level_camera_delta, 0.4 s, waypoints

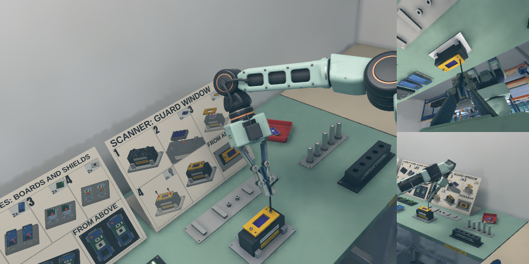R 70 637 621, 20 81 -55, 93 1 36, 3. Camera 793, -9 57 81, 99 16 0

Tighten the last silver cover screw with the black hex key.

R501492501501500500497
